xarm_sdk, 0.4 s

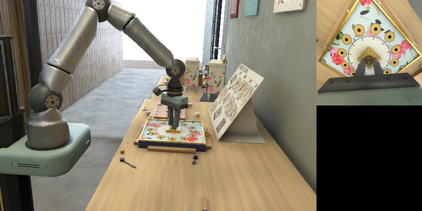R 488 166 62, 0 0 -100, -73 69 0, 22. Base. Camera 519 -937 453, -8 96 -28, 100 9 3
arm.set_servo_cartesian([488.4, 166.5, 62.0, 179.9, 0.3, -133.3])
arm.set_gripper_position(171)
base.move(0.0, 0.0, 0.0)

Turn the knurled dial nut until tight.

arm.set_servo_cartesian([488.2, 166.7, 61.9, 179.9, 0.3, -176.1])
arm.set_gripper_position(287)
base.move(0.0, -0.2, 0.0)
